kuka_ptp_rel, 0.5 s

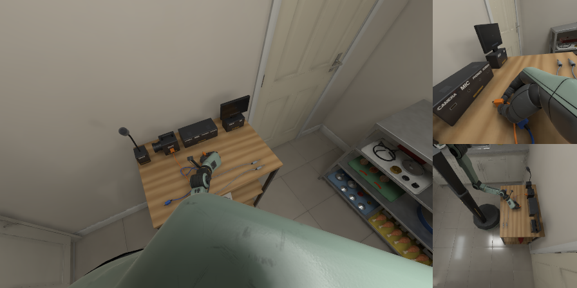R joints 67 -2 96 -24 -40 89, 284 -550 879, 57 -48 -67, -64 -77 0, 0, tips 20 44 147, 22 69 148, 8 54 75, -14 52 67. Torso joints 722. Base. Head -71 53. Camera 54 -70 1694, 20 -57 -80, -95 -32 0

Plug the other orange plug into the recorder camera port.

PTP_REL {A1 0.03, A2 0.06, A3 3.10, A4 1.38, A5 -2.90, A6 -1.86}
SET_thumb({thumb_x 0.6, thumb_y -1.2, thumb_z 1.9})
SET_index({index_x -0.1, index_y 1.6, index_z 1.1})
